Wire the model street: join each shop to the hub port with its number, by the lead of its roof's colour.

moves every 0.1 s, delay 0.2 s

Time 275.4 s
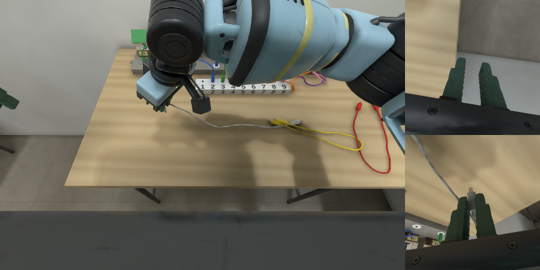C560 R470580315468592523441500419010e565538300 L401566305500600509400500509020e356529241 E500560

R473498499505509506500
R485499500503505503500
hold
hold
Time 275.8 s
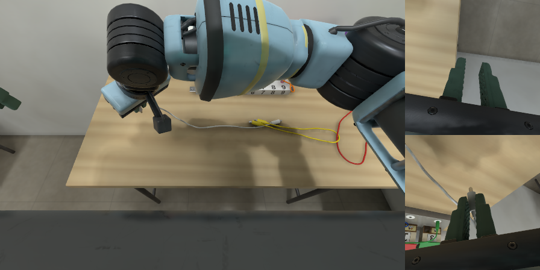C560 R458580315464587533431500427010e555540300 L401567306500600509400500509020e356530241 E500560

hold
R508490500
R517480502
R524471503
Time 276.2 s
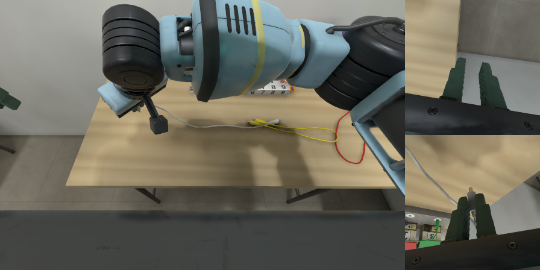C560 R460578315464587534431500427010e556539300 L401567306500600509400500509020e356530241 E500560

R527468503
R528465503e525481499
R529466503e527479497
R529465503e525481496
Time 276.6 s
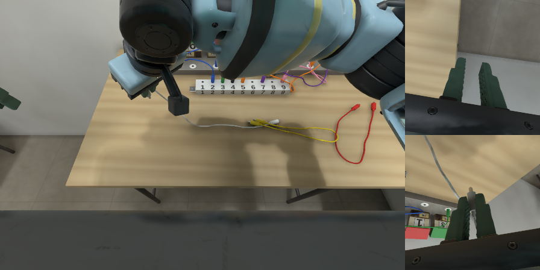C560 R471564316464587534431500427010e567532300 L401567306501600509400500509020e356530241 E500560

R528465503
R528467503
R528465504
R529466503
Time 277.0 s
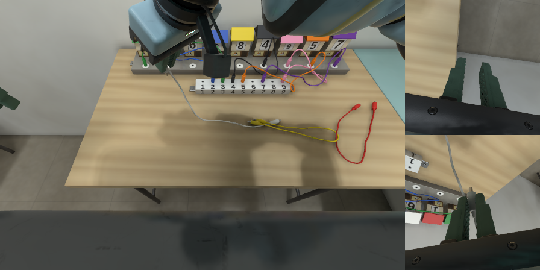C560 R483549318464587534431500427010e577524298 L401566306501600509400500509020e356529241 E500560

R529465503
R528465503
R528466504500500500500
R529466504e518486490
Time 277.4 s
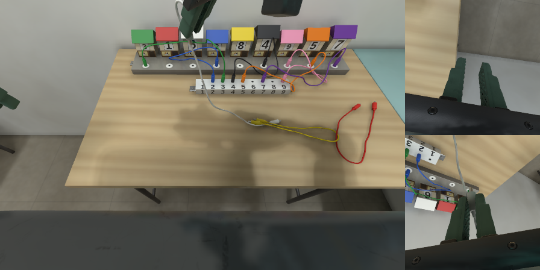C560 R496534319464587534432500427010e586518295 L401566306500600509400500509020e356529241 E500560

R529466503e517484489
R528465503e515484489
R528465503
R528466504
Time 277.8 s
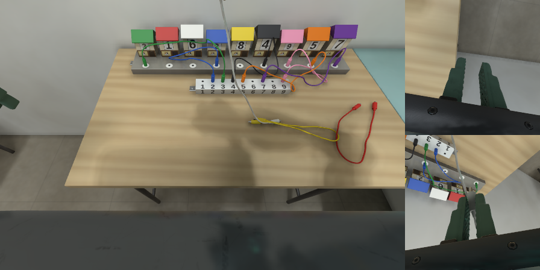C560 R509519321464587534432500427010e593512290 L401566306500600509400500509020e356529241 E500560

R529466504
R529466503
R528467503500500500500
R524471503
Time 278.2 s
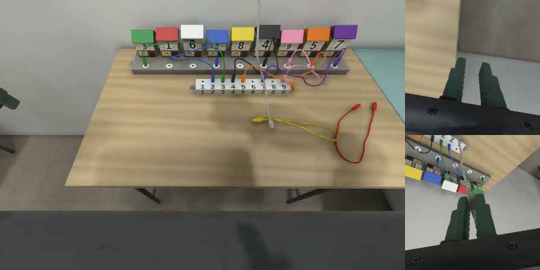C560 R523502322464587534432500427010e597506286 L401566306500600509400500509020e356529241 E500560

R519477502
R510487501500500500500
hold
hold
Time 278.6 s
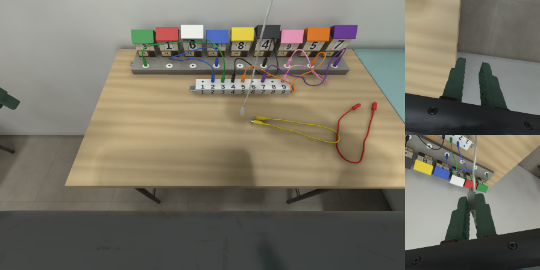C560 R529494323464587534432500427010e598502284 L401566306500600509400500509020e356529241 E500560

R500501500
hold
hold
hold
